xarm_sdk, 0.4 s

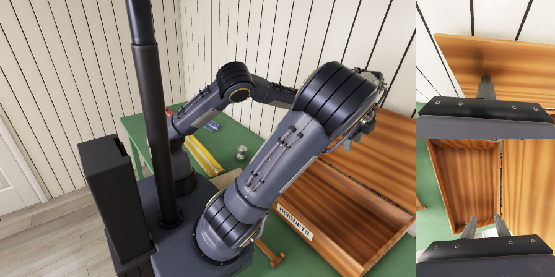R 536 -207 383, 34 0 -94, 94 0 34, 40. L 708 0 362, 91 0 -42, 0 -100 0, 0. Base. Camera -172 -469 794, 44 71 -55, 85 -53 -1
right.set_servo_cartesian([536.3, -206.9, 383.2, 160.0, -0.1, 89.8])
right.set_gripper_position(309)
left.set_servo_cartesian([708.3, -0.3, 361.8, -179.7, -64.9, -0.4])
left.set_gripper_position(0)
base.move(0.0, 0.0, 0.0)

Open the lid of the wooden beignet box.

right.set_servo_cartesian([536.2, -207.0, 383.3, 160.0, -0.1, 89.8])
left.set_servo_cartesian([707.4, 1.1, 361.0, -179.7, -64.9, -0.4])
